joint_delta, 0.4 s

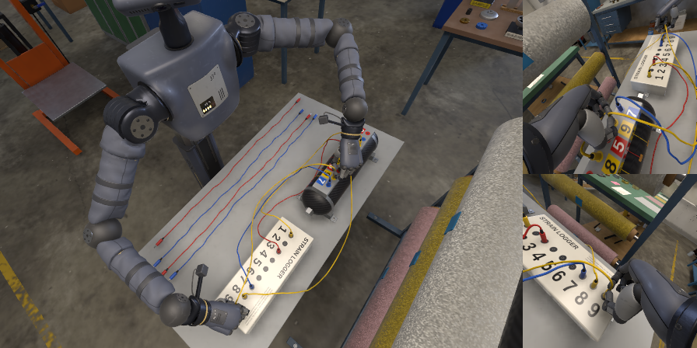R joints 7 52 -7 88 77 -59 -17, 504 -391 101, -9 24 -97, 95 31 -1, 0, tips 17 35 107, 19 54 109, 6 43 74, -10 40 66, -21 39 60. L joints 75 53 -92 103 87 -40 10, 515 129 197, -17 -20 -97, -74 67 0, 0, tips 18 -35 107, 19 -54 109, 7 -43 75, -10 -41 66, -22 -39 59. Torso joints 818. Base. Camera 661 -359 978, -38 37 -85, 78 63 -8

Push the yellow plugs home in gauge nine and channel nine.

R502494497485502503487500t502517490i504484489m500500496r500500496l501501496 L491498500489503505488500t502484491i503514490m500500495r500500495l501500497 B500500500
